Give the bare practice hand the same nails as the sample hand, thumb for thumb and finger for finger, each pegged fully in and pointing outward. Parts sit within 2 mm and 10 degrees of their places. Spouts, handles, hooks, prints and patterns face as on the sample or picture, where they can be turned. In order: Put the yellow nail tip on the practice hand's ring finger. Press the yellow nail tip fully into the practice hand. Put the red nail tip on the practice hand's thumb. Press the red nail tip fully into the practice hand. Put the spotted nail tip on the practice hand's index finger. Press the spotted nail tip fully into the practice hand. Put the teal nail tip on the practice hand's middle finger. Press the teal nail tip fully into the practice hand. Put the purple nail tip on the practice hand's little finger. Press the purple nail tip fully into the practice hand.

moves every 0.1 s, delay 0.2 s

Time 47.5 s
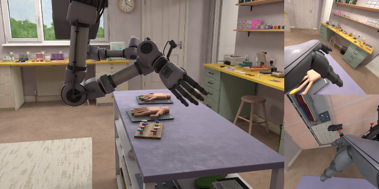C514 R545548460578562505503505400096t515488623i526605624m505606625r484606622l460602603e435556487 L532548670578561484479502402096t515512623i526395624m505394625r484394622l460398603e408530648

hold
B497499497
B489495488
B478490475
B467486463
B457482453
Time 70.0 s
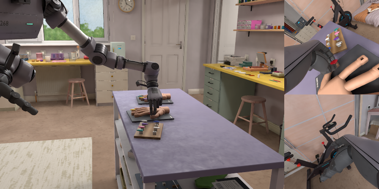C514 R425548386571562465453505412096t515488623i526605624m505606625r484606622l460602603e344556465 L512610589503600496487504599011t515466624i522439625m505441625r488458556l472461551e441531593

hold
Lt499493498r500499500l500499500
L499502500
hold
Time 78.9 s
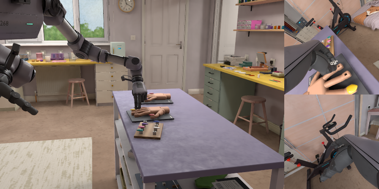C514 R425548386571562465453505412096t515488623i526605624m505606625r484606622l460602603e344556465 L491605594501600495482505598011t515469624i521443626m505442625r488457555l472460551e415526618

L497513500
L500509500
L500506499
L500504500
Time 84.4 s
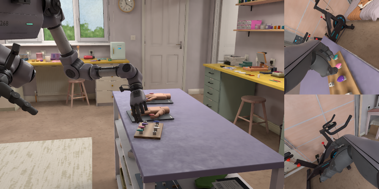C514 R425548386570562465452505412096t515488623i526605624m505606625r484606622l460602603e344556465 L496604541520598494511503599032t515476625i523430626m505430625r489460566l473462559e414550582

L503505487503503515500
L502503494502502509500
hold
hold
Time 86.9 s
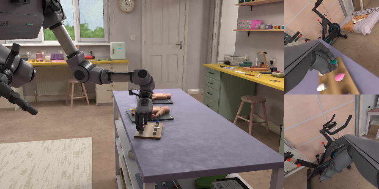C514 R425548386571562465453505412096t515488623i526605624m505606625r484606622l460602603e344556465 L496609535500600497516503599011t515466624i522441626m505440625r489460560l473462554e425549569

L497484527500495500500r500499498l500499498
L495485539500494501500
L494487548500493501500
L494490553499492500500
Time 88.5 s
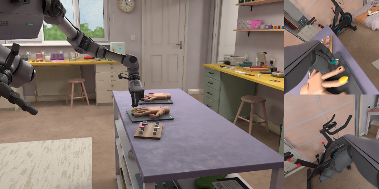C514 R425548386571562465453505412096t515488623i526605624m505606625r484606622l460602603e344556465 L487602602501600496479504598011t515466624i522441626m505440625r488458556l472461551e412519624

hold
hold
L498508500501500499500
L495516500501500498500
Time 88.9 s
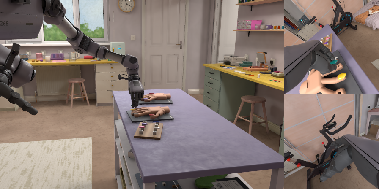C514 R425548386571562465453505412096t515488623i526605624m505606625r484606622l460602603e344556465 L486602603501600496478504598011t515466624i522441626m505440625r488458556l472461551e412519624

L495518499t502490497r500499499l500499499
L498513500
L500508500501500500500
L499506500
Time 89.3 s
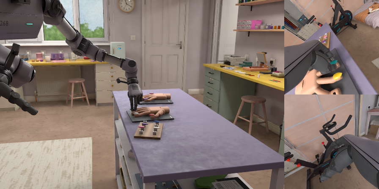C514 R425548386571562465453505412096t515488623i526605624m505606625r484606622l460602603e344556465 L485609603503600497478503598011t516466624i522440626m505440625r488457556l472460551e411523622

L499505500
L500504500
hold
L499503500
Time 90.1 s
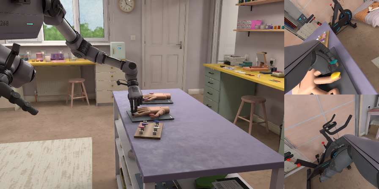C514 R425548386571562465453505412096t515488623i526605624m505606625r484606622l460602603e344556465 L485611603502600498478502598012t516467624i522440626m505440625r488457555l472460550e411525620

L500500500t500501500i500499500m500499500
L500497500
L500495500i500499500m500499500
L500492500t500501500i500499500m500499500
L500490500t500503500i500497500m500497500
L500493500i500497500m500498500r500501501l500500501
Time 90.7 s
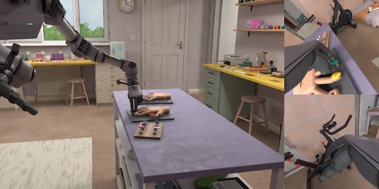C514 R425548386571562465453505412096t515488623i526605624m505606625r484606622l460602603e344556465 L485609603502600498478503598014t516468624i522439626m505439625r488457555l472460550e411523622

Lt500502500i500497500m500498500r500501505l500501504
Lr500502507l501503505
Lr500502508l501502506
Lt499497500i500504499m500502500r500502507l500501506
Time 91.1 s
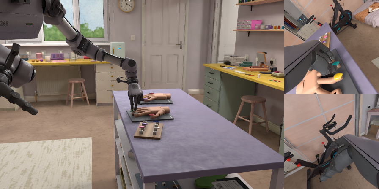C514 R425548386571562465453505412096t515488623i526605624m505606625r484606622l460602603e344556465 L485607603502600498478502598020t515471624i522435626m505436625r488458560l473461554e411522623

L501498501501500502500t499495500i499507499m500505500r500501504l500500504
L502497501502500503500t500495500
L502498501t500495500i500504500m500505500
L500500500501500502500t500495500i500504500m500505500
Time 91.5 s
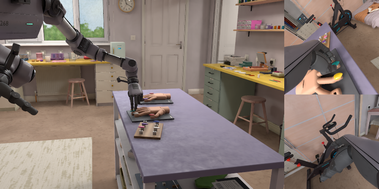C514 R425548386571562465453505412096t515488623i526605624m505606625r484606622l460602603e344556465 L486606603500600499478501598011t515467625i522441625m505440625r489460566l473462559e412522622

L500501500t500495500i500504500m500505500
L500502500t500495500i500504500m500505500
L500503500t500495500i500504500m500505500
L500504500t500498500i500502500m500501500
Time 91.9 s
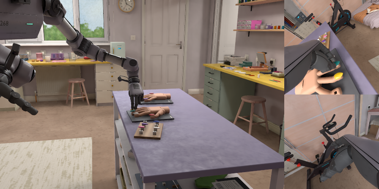C514 R425548386571562465453505412096t515488623i526605624m505606625r484606622l460602603e344556465 L485607603498600500478499598000t515460625i521446625m505446625r489460566l473462559e412523622

L500506500499500500500t501489496i500506498m500505497r500500499l500500499
L498508501t503475489i499512495m500511494r500500497l500500498
L495512502500500501500t504469484i499516493m500514493l500500497
L494515503500500502500t504472485m500512494r500500497
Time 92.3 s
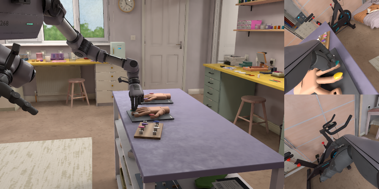C514 R426548386571562465453505412096t515488623i526605624m505606625r484606622l460602603e344556465 L486608603498600499478501598000t515456624i521447625m505450623r489460565l473462558e413524620

L494514502500500503500t505472485r500500497l500500498
L493516502t505472484i499517492m500511493l500500498
L492517502t505471484i499518492m500512493r500500497l500500498
Lt505470483r500499497l500500498
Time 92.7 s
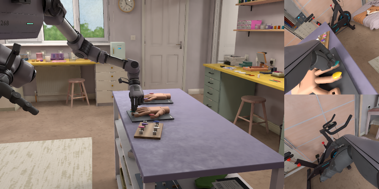C514 R426548386571562465453505412096t515488623i526605624m505606625r484606622l460602603e344555465 L486609603496600498479501598000t515454623i521447625m505452623r489460561l473462556e414525619

Lt505469482i498519491m500513492l500499498
Lt505468481r500499498
L493515502r500499499
L496507501t504479489i499511495m500505496r500500501l500500501
L500498498502500500500t501503499i501494500m500489501r500501505l500501504
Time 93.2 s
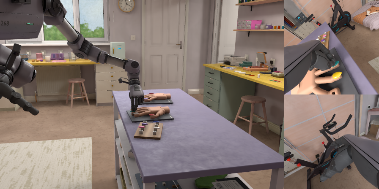C514 R426548386571562465453505412096t515488623i526605624m505606625r484606622l460602603e344556465 L486609603496600498479501598000t515454623i521447625m505453623r488459558l473461553e414525619

L502490490504502495500t500521502i501487501m500483502r500501506l500501505
L506484479505505488500t500522502i501485500m500484502r500501506l500501505
L508485464505509484500i501488500m500486502r500500504
L510489452504511482500
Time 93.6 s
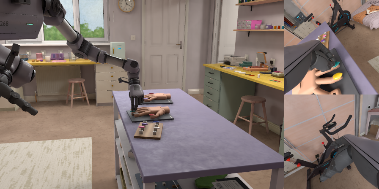C514 R425548386571562465453505412096t515488623i526605624m505606625r484606622l460602603e344556465 L487606601501600502481498598008t515463624i522439626m505441624r489460563l473462557e411523622

L513493445502512484500
L515497447500512489500
L517501447499512496500
L517505448498512503500
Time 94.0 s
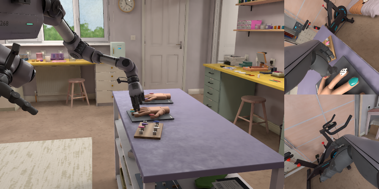C514 R425548386571562465452505412096t515488623i526605624m505606625r484606622l460602603e344556465 L493602579526597504498496600031t515476625i523430625m505431625r489460566l473463559e407532615

L516507455497510511500
L514508466498508516500
L510507478499506517500
L506506486499504515500
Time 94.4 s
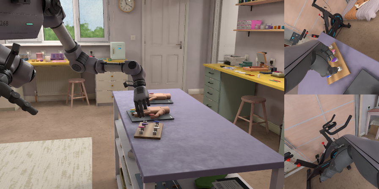C514 R425548386571562465452505412096t515488623i526605624m505606625r484606622l460602603e344556465 L500605560514599498513501599031t515476625i523430625m505430625r489460566l473463559e421544592

L502504495500501509500
hold
hold
hold
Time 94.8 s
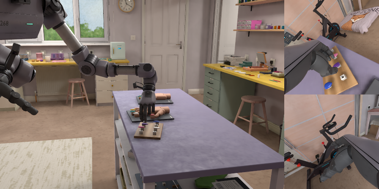C514 R425548386571562465452505412096t515488623i526605624m505606625r484606622l460602603e344556465 L501606556499600496516504599031t515476625i523430625m505430625r489460566l473463559e430543583

L500507500t500497500i500501500m500502500
L499514499t500494500i500505500m500505500
L499515499t500494500m500505500
L500511500t500494500i500505500m500505500
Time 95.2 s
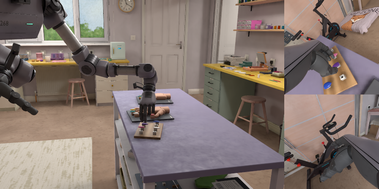C514 R425548386571562465453505412096t515488623i526605624m505606625r484606622l460602603e344556465 L501608556499600496515504599029t515475625i522431625m505431625r489460566l473463559e430543582

L500507500t500495500i500505500m500505500
Lt500495500i500505500m500505500
L500501500t500495500i500505500m500506500
Lt500500499i500505500m500506500
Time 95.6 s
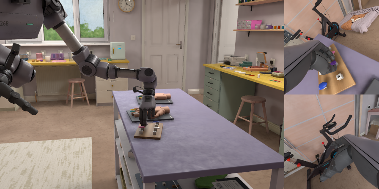C514 R425548386571562465453505412096t515488623i526605624m505606625r484606622l460602603e344556465 L501613556499600496515504599016t515468625i522437625m505438626r489460566l473463559e431543580

Lt500497499i500501500m500502499
Lt501492498i500502499m500502498r500500499l500500499
Lt501488497i500502499m500502498r500500497l500500497
Li500503498m500503498
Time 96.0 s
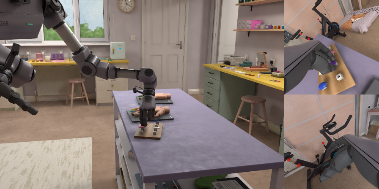C514 R425548386571562465453505412096t515488623i526605624m505606625r484606622l460602603e344556465 L501613556500600497515503599012t515468625i522440626m505441626r489460566l473463559e431543580

Li500505498m500505498r500500497
Lr500500497l500500498
L500496500l500500498
L500492500r500500497l500500498
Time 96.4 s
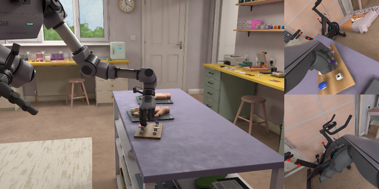C514 R425548386571562465453505412096t515488623i526605624m505606625r484606622l460602603e344556465 L501613556500600497515503599011t515466624i522439625m505440625r489460562l473463556e431543580

L500489500r500499497l500499498
L499488500
L499490503500494502500
L500491506500487503500r500499498l500499498
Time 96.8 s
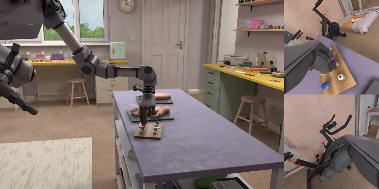C514 R425548386571562465453505412096t515488623i526605624m505606625r484606622l460602603e344556465 L501608556500600497515503599011t515466624i522439625m505440625r488459558l473462553e430543582

L499490511500479504500
L498489516501472505500
L497490520502468506500
L497491522502465506500r500499499l500499499
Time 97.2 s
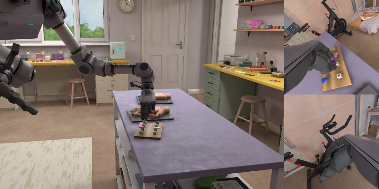C514 R425548386571562465453505412096t515488623i526605624m505606625r484606622l460602603e344556465 L500604560495600497487503599011t515466624i522439625m505440625r488458556l473461552e424543591

L497493523502464506500
L496493525503463506500
L496494525503464506500
L496496524504464506500
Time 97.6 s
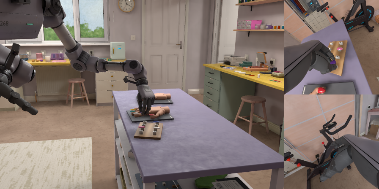C514 R425548386571562466453505412096t515488623i526605624m505606625r484606622l460602603e344556465 L498601570488599496439496579011t515466624i522439625m505440625r488457555l472460551e412539605

L497497524505464506500
L496497524505464505500
L496498525505464504500
L496499526506463504500
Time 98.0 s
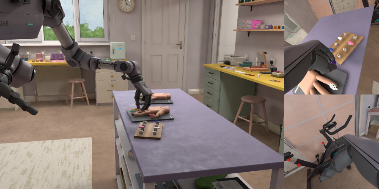C514 R425548386571562465453505412096t515488623i526605624m505606625r484606622l460602603e344556465 L496599582482598494407485532011t515466624i522439625m505440625r488457555l472460551e405536611

L496499525507464503500
L496499524507464503500
L495500525507464502500
L495501525508464501500
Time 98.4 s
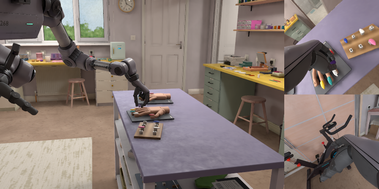C514 R425548386571562465453505412096t515488623i526605624m505606625r484606622l460602603e344556465 L494598591481598493403480486011t515466624i522439625m505440625r488457555l472460551e400537611

L495502525508464500500
L495502524508464500500
L495502524508464499500
L495502524508464498500
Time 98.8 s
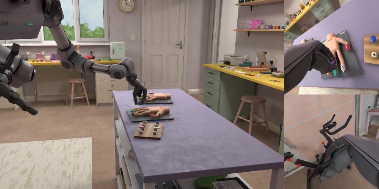C514 R425548386571562465453505412096t515488623i526605624m505606625r484606622l460602603e344556465 L492598602484599494424484438011t515466624i522439625m505440625r488457555l472460551e400541606

L494503525507463498500
L494504524507463498500
L495505523507464497500
L495506522506464497500
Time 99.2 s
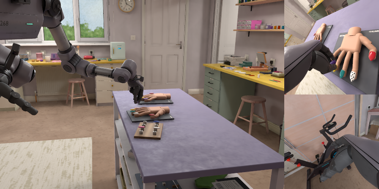C514 R425548386571562465453505412096t515488623i526605624m505606625r484606622l460602603e344556465 L490599612491600497465494406011t515466624i522439625m505440625r488457555l472460551e404544601

L495506519505469497500
L497505515504476496500
L497505509503484497500
L498503505502490498500
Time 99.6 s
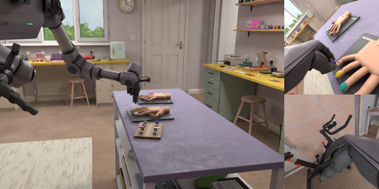C514 R425548386571562465453505412096t515488623i526605624m505606625r484606622l460602603e344556465 L488601620497600502510502400011t515466624i522439625m505440625r488457555l472460551e410545596

L499502502
hold
L500500500500500500500
hold
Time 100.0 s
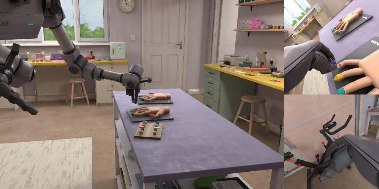C514 R425548386571562465453505412096t515488623i526605624m505606625r484606622l460602603e344556465 L488602622498600503519504402011t515466624i522439625m505440625r488457555l472460551e412545596

L501501500
L503508500
L505514500
L504516500
L502513500
L501509500
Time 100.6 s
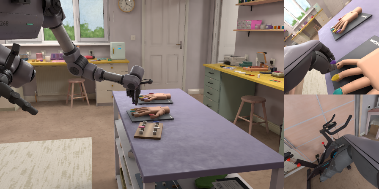C514 R425548386571562465453505412096t515488623i526605624m505606625r484606622l460602603e344556465 L490607622498600503519504402011t515466624i522439625m505440625r488457555l472460551e414546592

L500506500500500499500
L499505500
L499505500
hold
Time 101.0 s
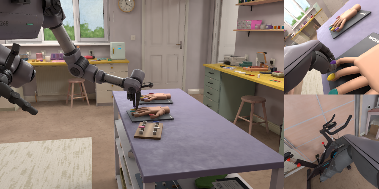C514 R425548386571562465453505412096t515488623i526605624m505606625r484606622l460602603e344556465 L490610622499600503519503402011t515466624i522439625m505440625r488457555l472460551e414547591

hold
hold
hold
L499501500t500496499i500502500m500503499
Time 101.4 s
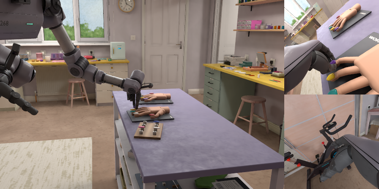C514 R425548386571562465453505412096t515488623i526605624m505606625r484606622l460602603e344556465 L490610622499600504519504402011t515466624i522440625m505440625r488457555l472460551e414547591

L500500500t499500500i500501500m500501500
L500498500t500501500i500499500m500499500
L500495500
L500492500t500501500i500499500m500499500
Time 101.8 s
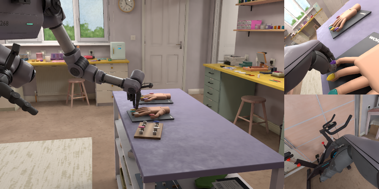C514 R425548386571562465453505412096t515488623i526605624m505606625r484606622l460602603e344556465 L490610622499600503519503402013t515467625i522439625m505439626r488457555l472460551e414547591

L500490500i500499500m500499500
L500493500t500503500i500497500m500497500r500501502l500501502
Li500498500r500502506l500501504
Lr500503507l501502506
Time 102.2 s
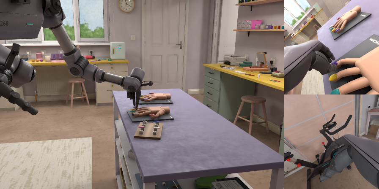C514 R425548386571562465453505412096t515488623i526605624m505606625r484606622l460602603e344556465 L490607622499600503519504402017t515469625i522437625m505437626r488458556l472461552e414546593

Lr500502507l500502505
Lt500497500i500501500m500502500r500501506l500501505
L500498500499499499500t500494500i500505500m500506500
L500497500497498498500
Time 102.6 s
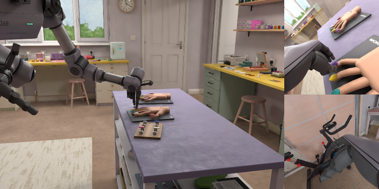C514 R425548386571562465453505412096t515488623i526605624m505606625r484606622l460602603e344556465 L490607622499600503519503402019t515470625i522436625m505436626r489460564l473463557e414546593

L500498500497498498500t500495500i500505500m500506500
L500500500499499498500t500495500i500505500m500506500
L500502500t500495500i500505500m500506500
Lt500495500i500505500m500506500
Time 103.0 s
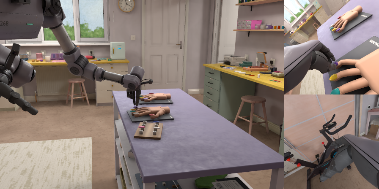C514 R425548386571562465453505412096t515488623i526605624m505606625r484606622l460602603e344556465 L490606622502600500521500402006t515463625i521442625m505444626r489460566l473462559e413545595

L500503500t500495500i499505500
L500504500t501495498i500503499m500503498r500500499
L499506499t502482493i499509496m500509495r500500498l500500498
L498509499500500499500t503477490i499512495m500510494r500500497
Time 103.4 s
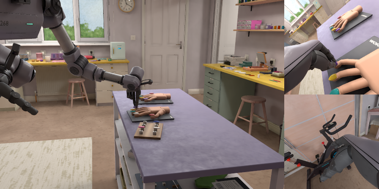C514 R425548386571562465453505412096t515488623i526605624m505606625r484606622l460602603e344556465 L490607622502600501521500402000t515459625i521447626m505450625r489460566l473462559e413545594

L497512498t501487496i499507498m500505498r500500497l500500497
L495514498500500499500t502486495i499508497m500505498r500500497
L494514497500500499500t502486494r500500497l500500498
L493516497500500499500t502484493i499509496m500506497l500499498
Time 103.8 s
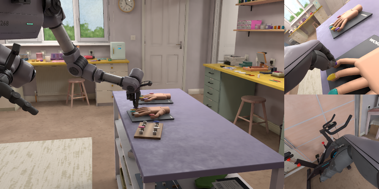C514 R426548386571562465453505412096t515488623i526605624m505606625r484606622l460602603e344556465 L490609622504600502521501402000t515456624i521448625m505452624r489460563l473462556e412546593

Lt502483493r500499498
Lt502482492i499510496m500506497
Lt503481492i499511496m500507497
Lt503480491m500507496
L494514497
